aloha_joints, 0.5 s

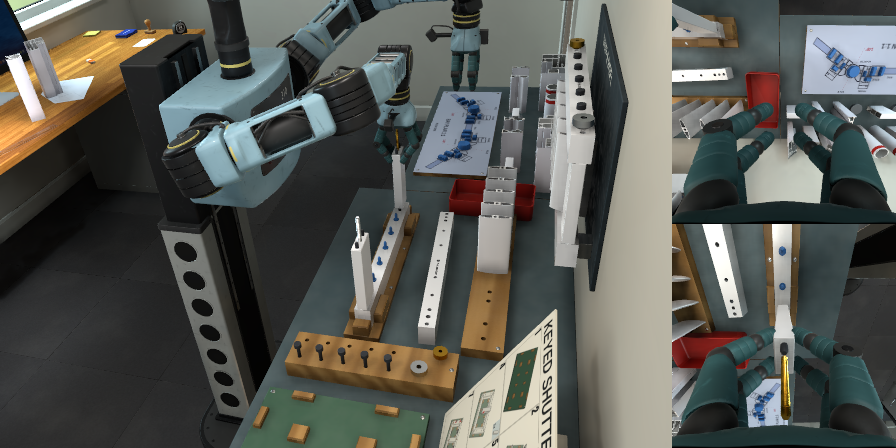R joints 108 -17 -98 79 -70 80 92, 322 179 188, -2 2 -100, -100 -2 2, 12, tips 19 -14 129, 19 14 130, -19 14 130, -19 -14 129. L joints 139 67 -125 99 -71 98 118, 448 366 289, 0 0 -100, -1 100 0, 22, tips 19 19 131, 19 -19 131, -19 -19 131, -19 19 131. Torso joints 656. Base. Camera 616 -1013 834, -30 77 -56, 95 30 -10
[2.432, 1.166, -2.189, 1.726, -1.240, 1.711, 2.061, 0.19, 0.019, 0.019, 0.131, 0.019, -0.019, 0.131, -0.019, -0.019, 0.131, -0.019, 0.019, 0.131, 1.884, -0.294, -1.705, 1.379, -1.215, 1.395, 1.607, 0.11, 0.019, -0.014, 0.129, 0.019, 0.014, 0.130, -0.019, 0.014, 0.130, -0.019, -0.014, 0.129, 0.656, 0.000, 0.000, 0.000]

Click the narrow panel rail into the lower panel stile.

[2.432, 1.166, -2.189, 1.726, -1.240, 1.711, 2.061, 0.20, 0.019, 0.019, 0.131, 0.019, -0.019, 0.131, -0.019, -0.019, 0.131, -0.019, 0.019, 0.131, 1.873, -0.296, -1.718, 1.380, -1.224, 1.382, 1.607, 0.00, 0.019, 0.018, 0.107, 0.019, -0.033, 0.082, -0.019, -0.033, 0.082, -0.019, 0.033, 0.083, 0.656, 0.000, 0.000, 0.000]
